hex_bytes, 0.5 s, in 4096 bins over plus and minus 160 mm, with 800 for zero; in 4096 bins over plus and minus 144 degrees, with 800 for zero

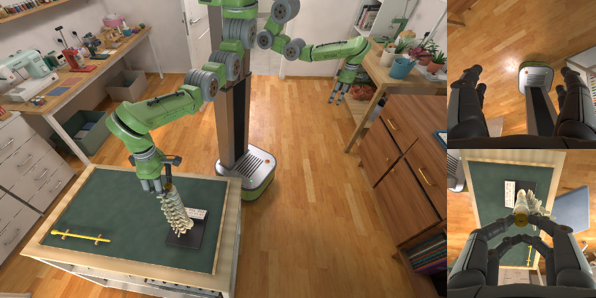R -223 525 352, 0 100 0, -7 0 -100, 18, tips 19 -17 147, 18 17 146, -18 6 142, -18 -5 142. L 601 637 977, 0 100 0, -63 0 -78, 126, tips 18 74 147, 18 -74 147, -18 -74 147, -18 74 147. Base. Camera 877, -4 72 69, 100 6 0

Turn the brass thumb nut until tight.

87872C7F78027FDB80FA68087ED80780080D80D80080F8028007F1803800800800800800800000800800800800800800800800800800800800800800800
